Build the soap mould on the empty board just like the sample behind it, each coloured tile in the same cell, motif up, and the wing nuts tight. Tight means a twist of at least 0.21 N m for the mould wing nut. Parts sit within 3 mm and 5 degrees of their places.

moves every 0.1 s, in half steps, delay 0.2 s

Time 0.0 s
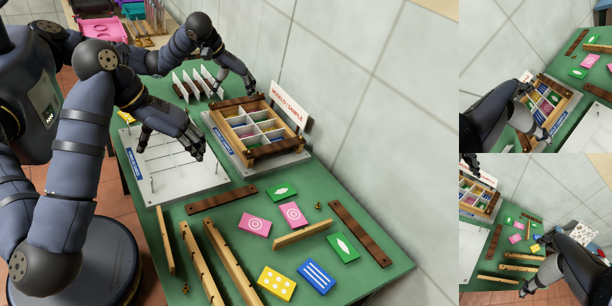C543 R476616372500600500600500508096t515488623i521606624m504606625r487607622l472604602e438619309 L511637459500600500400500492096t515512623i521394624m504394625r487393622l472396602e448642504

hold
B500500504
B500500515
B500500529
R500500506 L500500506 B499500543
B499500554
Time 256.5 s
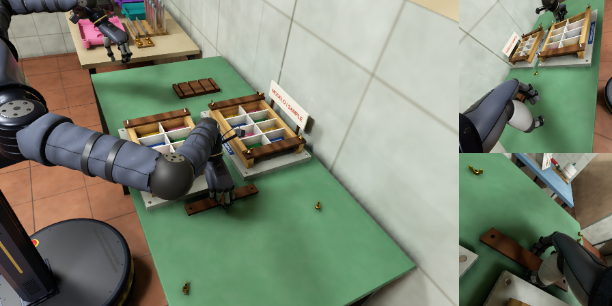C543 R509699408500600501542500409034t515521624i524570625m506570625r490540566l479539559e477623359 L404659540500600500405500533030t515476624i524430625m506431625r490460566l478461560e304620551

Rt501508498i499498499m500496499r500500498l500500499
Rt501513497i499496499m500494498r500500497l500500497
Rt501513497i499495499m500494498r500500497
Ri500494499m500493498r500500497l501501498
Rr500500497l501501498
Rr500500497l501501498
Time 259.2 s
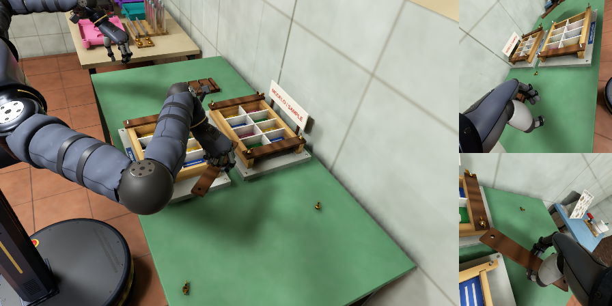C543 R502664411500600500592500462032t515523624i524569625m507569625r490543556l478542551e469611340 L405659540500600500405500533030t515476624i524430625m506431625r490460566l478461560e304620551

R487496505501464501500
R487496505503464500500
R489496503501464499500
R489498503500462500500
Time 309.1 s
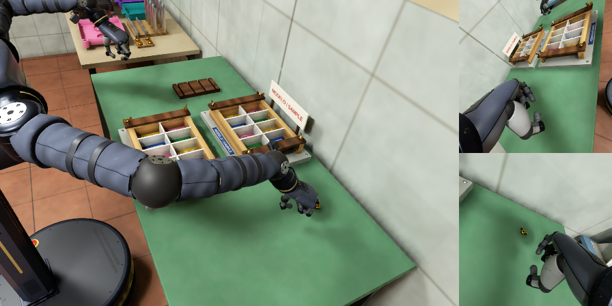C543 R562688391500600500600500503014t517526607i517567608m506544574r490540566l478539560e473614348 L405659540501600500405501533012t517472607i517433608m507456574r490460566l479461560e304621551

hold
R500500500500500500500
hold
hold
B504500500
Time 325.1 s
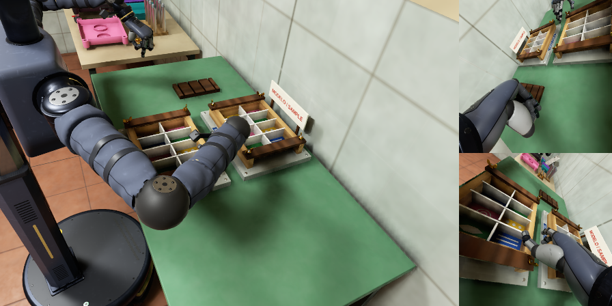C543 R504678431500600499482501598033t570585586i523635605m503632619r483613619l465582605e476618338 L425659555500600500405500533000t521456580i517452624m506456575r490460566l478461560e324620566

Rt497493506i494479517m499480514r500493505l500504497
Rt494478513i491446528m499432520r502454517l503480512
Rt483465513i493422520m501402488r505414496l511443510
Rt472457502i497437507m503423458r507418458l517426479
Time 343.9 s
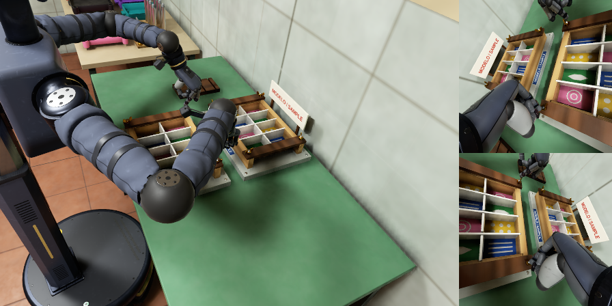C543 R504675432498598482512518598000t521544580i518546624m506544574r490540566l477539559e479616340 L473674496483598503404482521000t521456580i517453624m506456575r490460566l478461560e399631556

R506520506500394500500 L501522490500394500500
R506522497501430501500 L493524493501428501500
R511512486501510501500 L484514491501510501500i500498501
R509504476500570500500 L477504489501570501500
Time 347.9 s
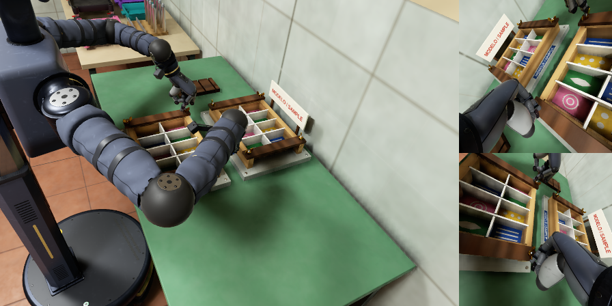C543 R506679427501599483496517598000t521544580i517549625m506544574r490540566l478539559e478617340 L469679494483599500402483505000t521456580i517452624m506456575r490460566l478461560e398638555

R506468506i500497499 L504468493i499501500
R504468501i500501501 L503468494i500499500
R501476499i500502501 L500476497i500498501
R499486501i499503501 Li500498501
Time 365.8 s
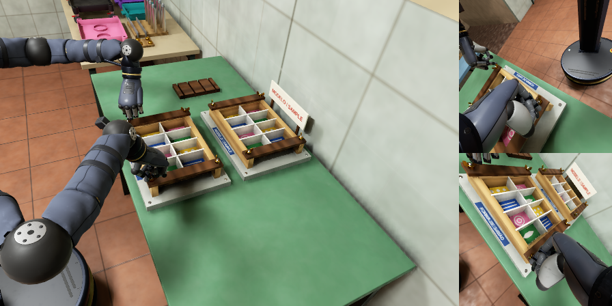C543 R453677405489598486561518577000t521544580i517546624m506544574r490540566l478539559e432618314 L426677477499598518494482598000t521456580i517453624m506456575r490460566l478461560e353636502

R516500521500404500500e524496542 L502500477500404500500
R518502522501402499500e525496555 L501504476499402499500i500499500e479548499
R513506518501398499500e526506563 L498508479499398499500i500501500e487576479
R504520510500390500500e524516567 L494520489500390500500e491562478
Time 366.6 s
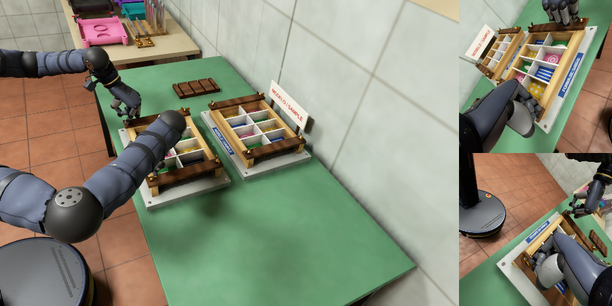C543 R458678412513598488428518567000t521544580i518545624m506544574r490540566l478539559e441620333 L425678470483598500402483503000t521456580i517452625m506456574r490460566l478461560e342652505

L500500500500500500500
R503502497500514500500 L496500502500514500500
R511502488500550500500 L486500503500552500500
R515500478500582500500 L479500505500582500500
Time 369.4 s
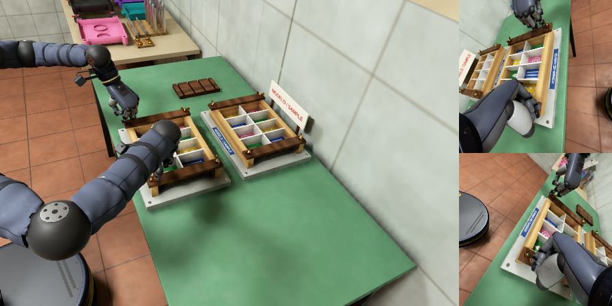C543 R460679407505598483472518594000t521544580i517549625m506544574r490540566l478539559e436619322 L421679471485598510416482551000t521456580i517449625m506456575r490460566l478461560e338644511

R477500492500588500500 L515498519500588500500i501504499
R476500502501586499500 L517498511499586501500i500504499
R478500512501588499500i500499500 L520498502497588500500
R483496515500554500500e513494518 L518492498499554499500
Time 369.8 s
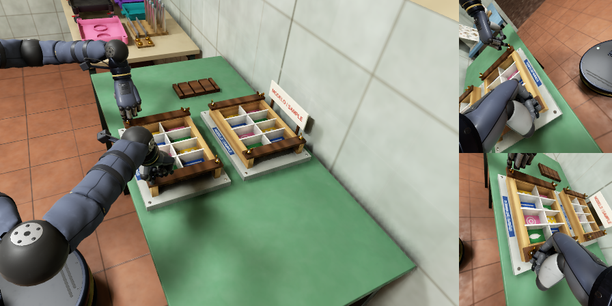C543 R456679403492598483539518590000t521544580i517549625m506544574r490540566l478539559e432618312 L423679476494598518468481593000t521456580i517451625m506456575r490460566l478461560e346641507

R493484513500482500500i500499500e506490506 L513482498500482500500
R499476510500426500500 L504476496500428500500i500501500
R503480514501408499500 L500480489499410499500e460522534
R509490520501406499500 L500490483500408500500i500498501e460528528
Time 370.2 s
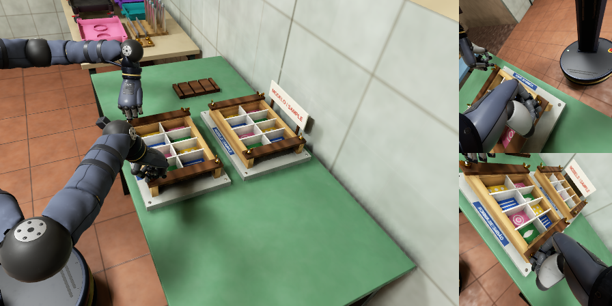C543 R453678405488598486564518575000t521544580i517547624m506544574r490540566l478539559e433617314 L426678477499598518497482598000t521456580i518456623m506456575r490460566l478461560e353637501

R516498521500406500500e521498539 L501498479500406500500i499496501e465528519
R518502522500404500500 L501502476500404500500e479550496
R512504520501402499500 L499506477500402500500e487566479
R506516511500394500500 L497516489500394500500i500498501e490556479
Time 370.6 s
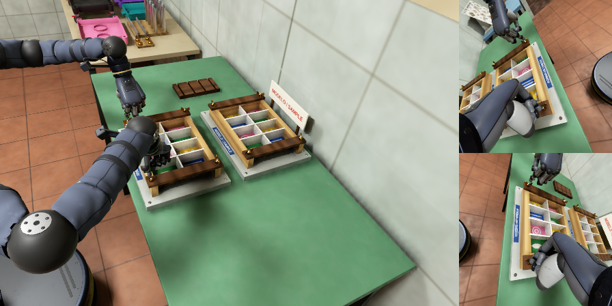C543 R456675409500598482500518598000t521544580i517547624m506544574r490540566l478539559e435617319 L426675473488598514434482573000t521456580i518454624m506456575r490460566l478461560e345642507

R504524501500398500500 L494524497500400500500i500498501
R510518493501456501500 L487518502500458500500
R512506484500522500500 L480506503500522500500
R509500476500552497500 L479500508500550500500
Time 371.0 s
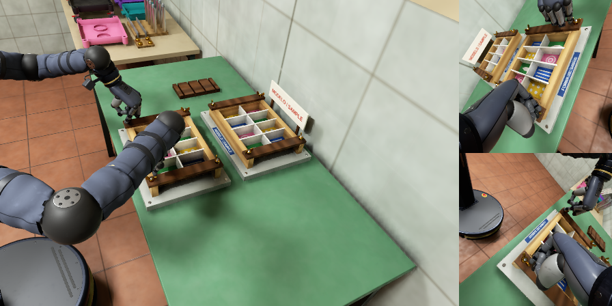C543 R458678412512598487431518571000t521544580i517547624m506544574r490540566l478539559e440620332 L425678470482598501402482507000t521456580i518453624m506456575r490460566l478461560e342654503

R501500473501556499500 L481500515500556500500
R495500476500552500500 L489500520500552500500i500503499
R490502482499546501500 L496502521500546503500
R487502485500540500500i501496499 L501502523501540501500i500505498
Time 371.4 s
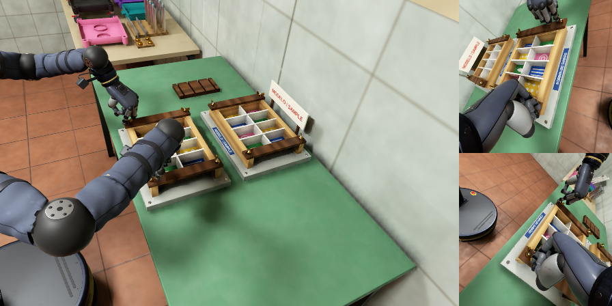C543 R460679407508599485453517587000t521544580i517550625m506544574r490540566l478539559e438620324 L421679471484599506407483533000t521456580i517449626m506456575r490460566l478461560e338654506

R486502489500532500500e487492471 L503502523500532500500
R486502495499518501500i501494498e493490485 L503502523500516500500i500505498
hold
Li500507498
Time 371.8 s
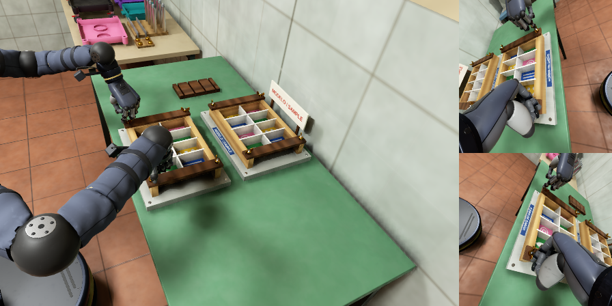C543 R459679405504599484479517596000t521544580i516553626m506544574r490540566l478539559e434619317 L421679473486598510421483558000t521456580i517450625m506456575r490460566l478461560e339652507

R490504499i502491497 L502502521503498500500
Ri502490497 Li500505498
Ri502489496
Li500505498
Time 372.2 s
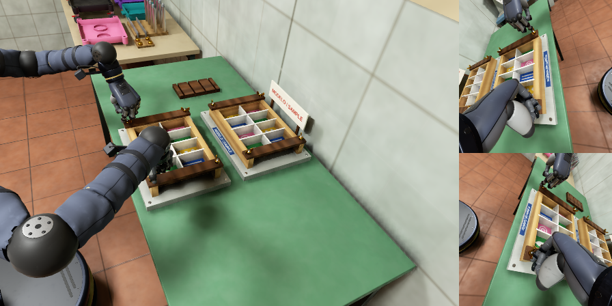C543 R459679404503599484484517597000t521544580i516553626m506544574r490540566l478539559e434618317 L421679473486598510424483563000t521456580i517451625m506456574r490460566l478461560e339652507

Ri502490497 Li500506498
Ri502488496 L502500518
R499500504 L497498503
R507496507i502489496 L493494493i500504498
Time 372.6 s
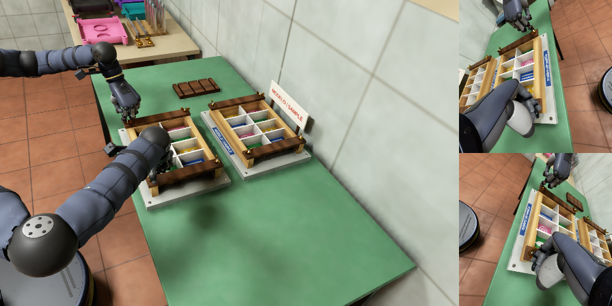C543 R459679404503599484484517597000t521544580i517552626m506544574r490540566l478539559e434618317 L422679474486598510424483562000t521456580i517452624m506456574r490460566l478461560e339651507

R507480507i502491497 L494480489
R503462506 L497464492
R501444501i499500500 L501442496i499496502
R504430496i499502501 L497430503i499495502
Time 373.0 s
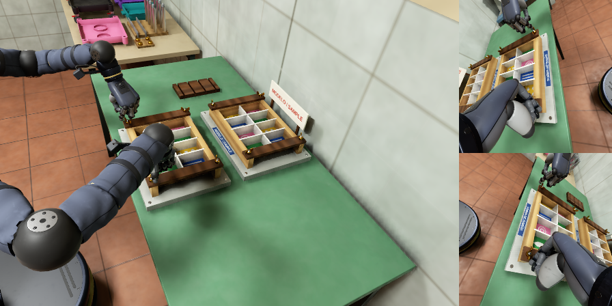C543 R460677406502598483484517597000t521544580i518543623m506544574r490540566l478539559e435618319 L421677473486598511423482561000t521456580i518456623m506456575r490460566l478461560e340651507

R521432473i499502501 L479432527
R538442448i500502501 L460442553i500498501
R546444437i500502501 L452446565
R545446438i499503501 L452448562
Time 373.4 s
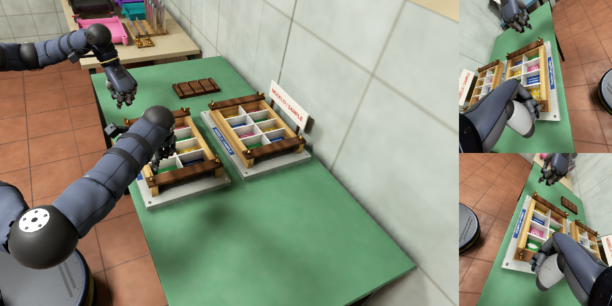C543 R462664403503599483484517597000t521544580i518545623m506544574r490540566l478539559e434615317 L419663475486598511423482561000t521456580i517452625m506456575r490460566l478461560e341645509

R537458450 L460458551
R526472464e494490492 L473470537
R515486481499500499500e499490499 L486484520
R506496494
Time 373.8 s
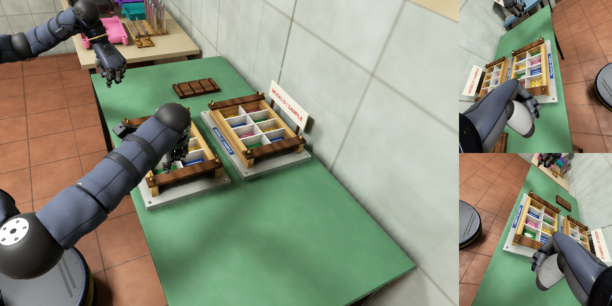C543 R471652390502599483484517597000t521544580i517548624m506544574r490540566l478539559e432613313 L409652488486598511423483561000t521456580i517452625m506456575r490460566l478461560e333640516

hold
hold
hold
Lt500500507i499492502m500500504r500500501
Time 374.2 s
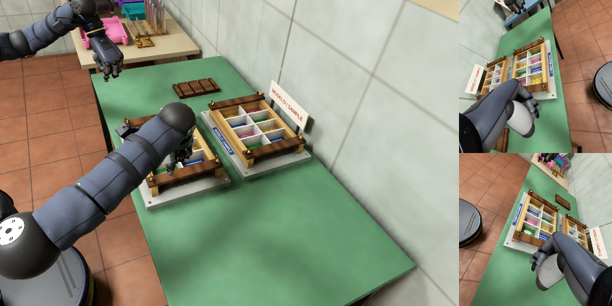C543 R473650388503598483484517597000t521544580i517548625m506544574r490540566l478539559e431612312 L407650491486598511423482562000t521456580i517452625m506456575r490460566l478461560e332639517

Lt498508528i499473504m499496521r500502513l500502505
Lt496531542i501455502m498474543r499490538l500500526
Lt495553533i503456498m498449544r497453552l497475546
Lt497547514i504473497m499449526r498436538l493445539
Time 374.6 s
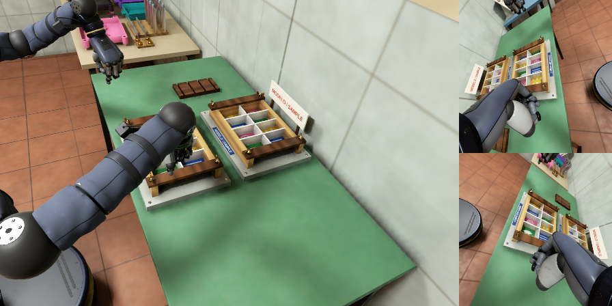C543 R473650388503598483484518597000t521544580i517548625m506544574r490540566l478539559e431612312 L407650491486598511423482561000t520459600i516434628m505455590r490462576l478463564e332639517

Lt499524500i503486496r499454516l494437513
Lt499509498m500483499r500475500l498464497
Lm500491499r500489498l501485494
Lr500493498l500494497
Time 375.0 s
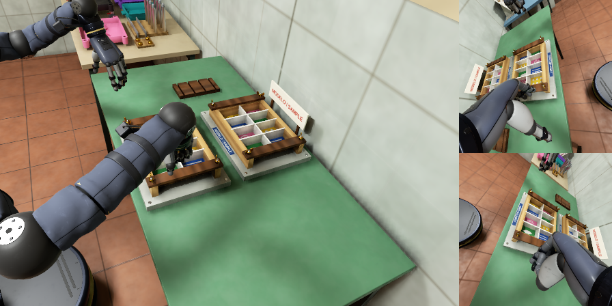C543 R473650388503598483484518597000t521544580i517548625m506544574r490540566l478539559e431612312 L407650491486598511423482561094t516509624i520399626m504401626r488402624l471405607e332639517

Rt500500505i499506502m500500502
Rt498496524i499522505m500500516r500499509l501499503 Ll500498499
Rt496475541i500542503m498517538r499504532l501497520
Rt495452536i504547498m498551546r497535552l498518544
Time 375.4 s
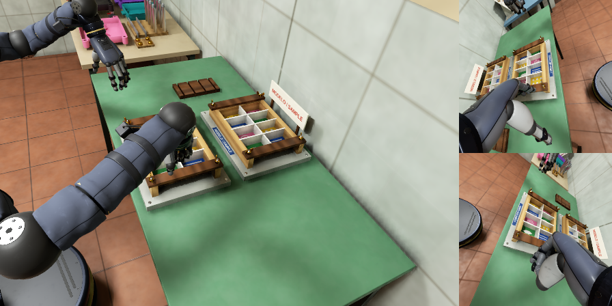C543 R473650388503598483484518597000t521544581i517549625m506544575r490540566l478539559e431612312 L407650491486598511423482561096t515512623i521399626m504394625r487393622l472396603e332639517

Rt496450518i504531497m499555532r495559544l492552542
Rt498472503i504514497m500538511r498552521l492563520
Rt499488498i502509497m500517500r502529502l497542499
Rt500495499m500509499r502515498l501520493
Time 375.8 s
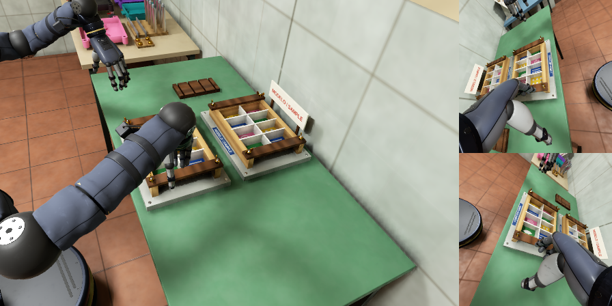C543 R473651388503598483484518597086t516496625i520599626m504593626r486583624l473572609e431612312 L407650491486598511423482561096t515512623i521399626m504394625r487393622l472396602e332639517

Rt500496499i500503499m500506499r501510498
hold
hold
hold
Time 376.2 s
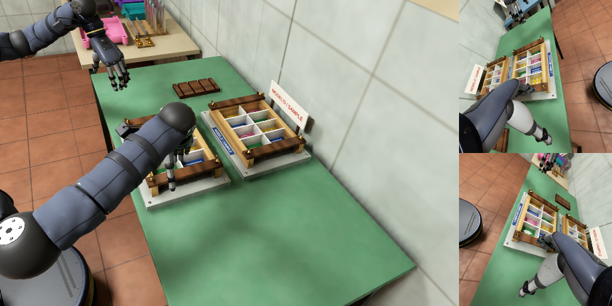C543 R473650388503598483484518597096t515488623i521606624m504606625r488606622l472604603e431612312 L407650491486598511423482561096t515512623i521399626m504394625r487393622l472396602e332639517

hold
hold
hold
hold
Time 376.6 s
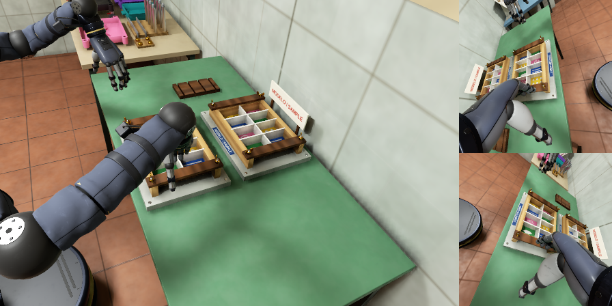C543 R473650388503598483484518597096t515488623i521606624m504606625r488607621l472604602e431612312 L407650491486598511423482561096t515512623i521399626m504394625r487393622l472396602e332639517

hold
hold
hold
hold
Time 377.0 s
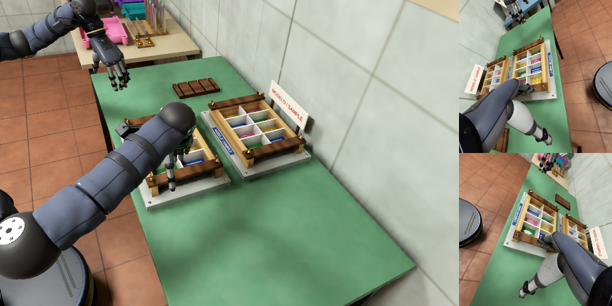C543 R473650388503598483484518597096t515488623i521606624m504606625r488607621l472604602e431612312 L407650491486598511423482561096t515512623i521399626m504394625r487393622l472396602e332639517

done
